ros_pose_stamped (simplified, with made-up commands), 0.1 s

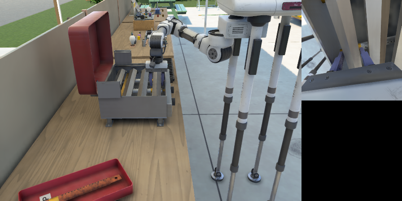R 581 108 128, 1 0 -100, 100 1 1, 49. Base. Camera 553 1380 674, 4 -89 -45, -100 -3 -3
pose: {position: {x: 0.5807, y: 0.1080, z: 0.1279}, orientation: {x: 0.705, y: 0.709, z: 0.003, w: 0.002}}
gripper: {position: 0.0488}
base: {forward: 0.0000, left: 0.0000, turn_left: 0.000}

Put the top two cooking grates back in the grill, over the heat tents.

pose: {position: {x: 0.5794, y: 0.1036, z: 0.1643}, orientation: {x: 0.714, y: 0.700, z: 0.003, w: 0.002}}
